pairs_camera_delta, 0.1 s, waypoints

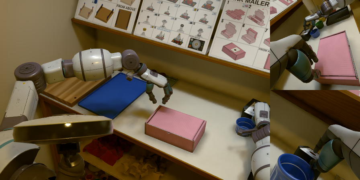R 594 118 1488, 23 17 96, 21 -97 12, 12, tips 21 36 153, 23 81 155, 9 55 93. L 118 49 1478, 13 82 55, -99 6 15, 25, tips 22 -35 153, 29 -80 155, 6 -81 154. Base. Camera 1852, 0 -82 -57

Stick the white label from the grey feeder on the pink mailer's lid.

R: position x=+0 y=+1 z=+0 rotation rx=+0.0 ry=+0.4 rz=+0.3 grip=-5 thumb thumb_x=+1 thumb_y=+4 thumb_z=+0 index index_x=+1 index_y=-4 index_z=+0 middle middle_x=+0 middle_y=+0 middle_z=+0 | L: position x=+0 y=+0 z=+1 rotation rx=+0.3 ry=-0.2 rz=-0.2 grip=+1 thumb thumb_x=+0 thumb_y=+1 thumb_z=+0 index index_x=+0 index_y=+0 index_z=+0 middle middle_x=+0 middle_y=+0 middle_z=+0 | base forward=+0 left=+0 turn_left=+0.0
